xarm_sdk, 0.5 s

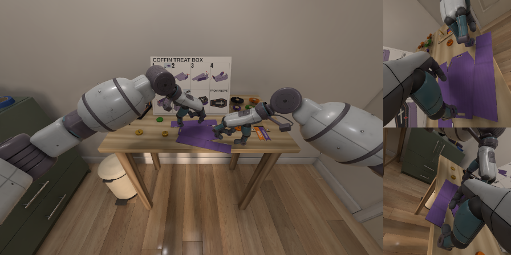R 668 -156 24, 4 14 -99, 27 95 15, 27, tips 24 25 133, 25 91 135, 8 54 93. L 771 0 43, 17 6 -98, -31 95 1, 46, tips 20 -13 152, 22 -103 153, 8 -54 93. Base. Head 0 40. Camera 256 0 444, 77 0 -64, 0 -100 0
right.set_servo_cartesian([668.5, -155.5, 23.7, 171.5, -0.2, 164.4])
right.set_gripper_position(193)
right.move_thumb(24.1, 25.3, 133.0)
right.move_index(24.8, 91.1, 134.8)
right.move_middle(8.4, 54.3, 93.4)
left.set_servo_cartesian([771.2, 0.3, 43.3, 179.6, 10.6, -162.1])
left.set_gripper_position(327)
left.move_thumb(20.0, -12.7, 152.3)
left.move_index(21.6, -103.2, 153.3)
left.move_middle(8.4, -54.5, 93.4)
base.move(0.0, 0.0, 0.0)
head.move(-0.3, 40.1)

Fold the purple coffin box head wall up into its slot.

right.set_servo_cartesian([668.3, -155.9, 23.6, 171.6, -0.1, 164.4])
right.set_gripper_position(197)
right.move_thumb(24.5, 24.9, 133.0)
right.move_index(24.7, 91.4, 134.9)
right.move_middle(8.4, 54.7, 93.2)
left.set_servo_cartesian([764.2, 4.0, 19.6, 179.6, 10.6, -162.1])
left.set_gripper_position(329)
left.move_thumb(19.8, -12.7, 152.1)
left.move_index(21.7, -103.0, 153.0)
left.move_middle(8.7, -54.2, 92.7)
base.move(0.0, 0.1, 0.0)
head.move(-0.4, 40.0)
